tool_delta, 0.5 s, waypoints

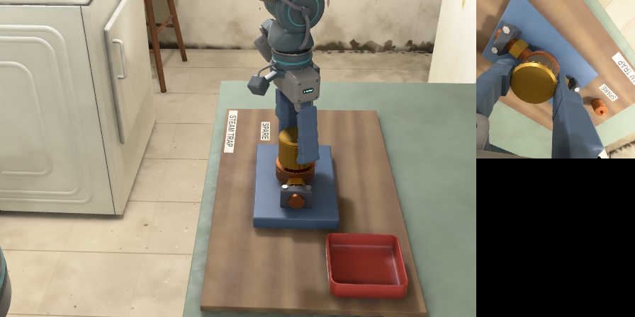R 79 592 911, 0 100 0, -38 0 93, 62. Base. Camera 691, -1 57 82, 100 2 0

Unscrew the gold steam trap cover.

R528481499499501366491 B500500500
